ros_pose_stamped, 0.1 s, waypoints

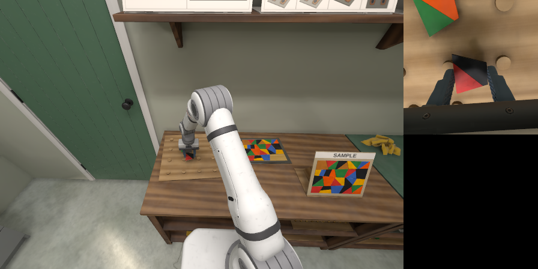R 583 244 832, 0 0 -100, 8 -100 0, 47. Base. Camera 6 153 1568, 72 2 -70, 3 -100 0
pose: {position: {x: 0.5828, y: 0.2445, z: 0.8317}, orientation: {x: -0.999, y: -0.042, z: 0.000, w: 0.002}}
gripper: {position: 0.0467}
base: {forward: 0.0000, left: 0.0000, turn_left: 0.000}

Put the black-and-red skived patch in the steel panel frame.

pose: {position: {x: 0.5868, y: 0.1808, z: 0.8319}, orientation: {x: -0.991, y: -0.134, z: 0.000, w: -0.001}}
gripper: {position: 0.0434}
